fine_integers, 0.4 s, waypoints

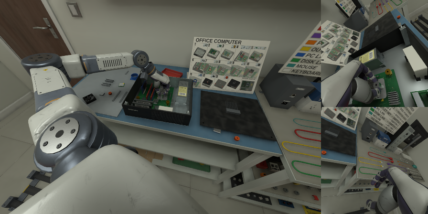R 421 -270 186, 0 0 -100, 100 0 0, 37, tips 15 20 124, 24 73 125, 6 73 125, -10 40 66, -22 39 60. L 466 407 67, -1 0 -100, -77 63 1, 5, tips 15 -33 124, 16 -61 125, 7 -45 63, -10 -42 56, -22 -42 51. Base. Head 45 48. Camera 105 56 508, 47 48 -74, 71 -70 0
42071,-26965,18633,-22193,-22203,40,3738,1453,2037,12397,2388,7257,12515,638,7292,12511,-991,4005,6595,-2159,3900,5963,46642,40678,6714,13429,-28313,-99,483,1477,-3318,12426,1563,-6126,12519,655,-4476,6280,-1007,-4195,5632,-2197,-4187,5126,0,0,0,7894,8372

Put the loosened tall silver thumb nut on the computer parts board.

42056,-27002,18629,-22114,-22365,29,3744,1463,2035,12398,2369,7277,12497,642,7307,12516,-999,4021,6546,-2133,3911,5928,46650,40615,6736,22135,-22186,-19,0,1829,-4819,11932,1725,-4914,12074,652,-4481,6269,-1043,-4141,5678,-2127,-4125,5132,-20,13,2,7873,8372
